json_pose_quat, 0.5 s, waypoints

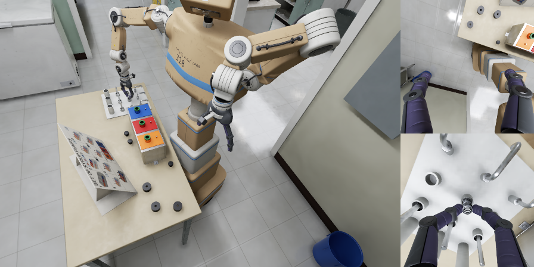R 178 -504 56, 0 0 -100, -21 98 0, 13, tips 0 -15 146, 0 15 147. L 287 331 517, 0 0 -100, 0 -100 0, 126, tips 0 75 146, 0 -74 147. Base. Camera 688 586 1093, -49 -39 -78, -71 70 10
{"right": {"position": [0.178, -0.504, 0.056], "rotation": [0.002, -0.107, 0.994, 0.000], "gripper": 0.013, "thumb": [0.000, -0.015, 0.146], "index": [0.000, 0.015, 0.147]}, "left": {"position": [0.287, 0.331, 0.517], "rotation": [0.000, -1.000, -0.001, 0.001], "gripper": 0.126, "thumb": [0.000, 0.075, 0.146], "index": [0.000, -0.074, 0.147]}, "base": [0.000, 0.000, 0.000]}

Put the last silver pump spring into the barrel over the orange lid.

{"right": {"position": [0.195, -0.457, 0.123], "rotation": [0.003, -0.120, 0.993, 0.000], "gripper": 0.000, "thumb": [0.000, -0.006, 0.143], "index": [0.000, 0.002, 0.142]}, "left": {"position": [0.286, 0.331, 0.517]}}
